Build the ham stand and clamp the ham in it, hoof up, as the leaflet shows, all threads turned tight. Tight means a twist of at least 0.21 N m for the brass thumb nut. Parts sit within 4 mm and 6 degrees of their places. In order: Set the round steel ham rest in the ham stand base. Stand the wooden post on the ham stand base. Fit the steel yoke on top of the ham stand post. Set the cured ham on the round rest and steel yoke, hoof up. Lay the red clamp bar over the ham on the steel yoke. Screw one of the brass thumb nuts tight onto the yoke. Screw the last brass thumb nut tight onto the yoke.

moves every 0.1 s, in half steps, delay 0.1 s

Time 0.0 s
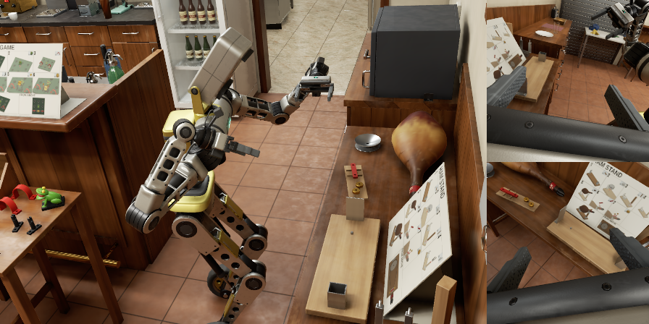C532 R487691568584552512537458417110e402719539 L543696663475512404403502525110e513743735

hold
R500496500 L500496500
R500484500e500484500 L500484500e500484500
R500470500e499470502 L500470500e500470500
R500458500e501458498 L500458500e500458500
R500450500e506450494 L500450500e503452499
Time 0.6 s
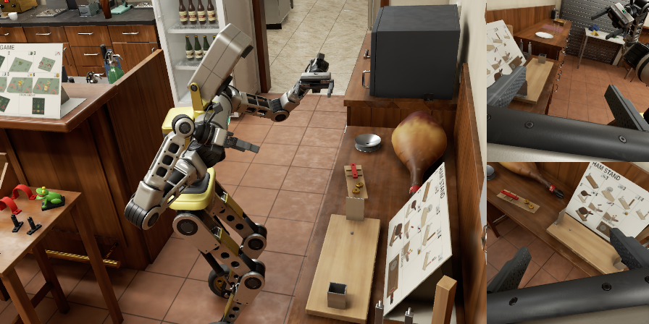C532 R486687568584552512537458417110e402716538 L543691663475512404403502525110e513739735

R500448500e505450496 L500450500e503452499
R500454500e501454498 L500454500e501456498
R500458500e499458502 L500458500e500458500
R500458500e499458502 L500456500e500458500
R500458500e500458500 L500458500e500458500
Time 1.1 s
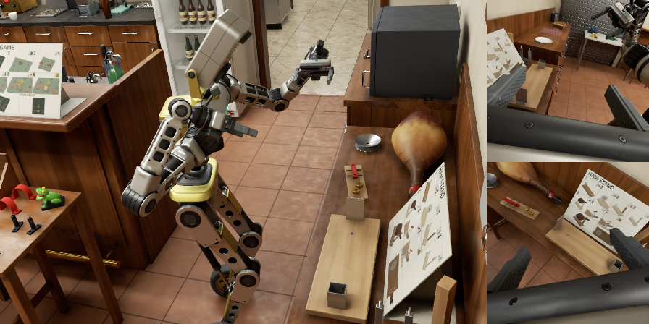C532 R487673568584552512537458417110e403703538 L543678663475513404403502525110e513727735

R500460500e499460502 L500460500e500460500
R500462500e499462502 L500462500e499460502
R500462500e499462502 L500462500e499460502
R500468500e494468506 L500468500e494466501
R500482500e493480507 L500482500e494478501
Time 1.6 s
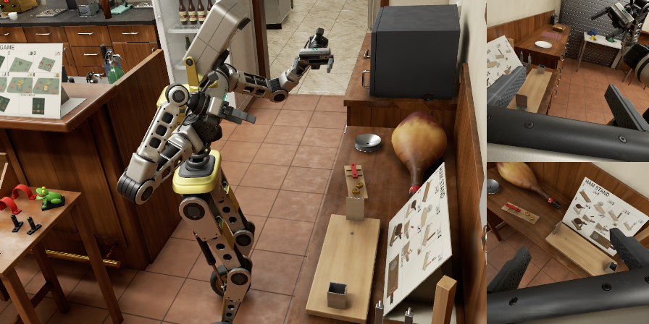C532 R486663568584552512537458417110e403692538 L543667663475512404403502525110e513715735

hold
hold
hold
hold
hold
B504500496
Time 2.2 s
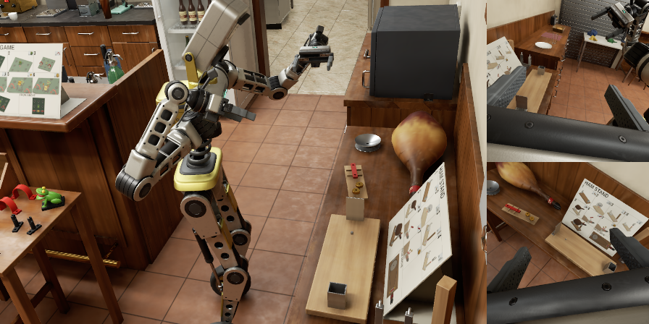C532 R486661568584552512537458417110e402689539 L543666663475512404403502525110e513713735

B517500484
B533499468
L508504495 B544498457
B548498454
R498500499 B543499459
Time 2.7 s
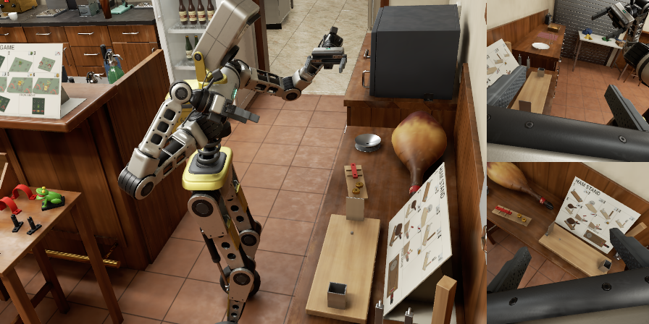C532 R491661563585552505530458415110e404689541 L555666652467512406406502533110e531713728

B530499471
B512499487
R494498501 L493496503
L492496505
hold
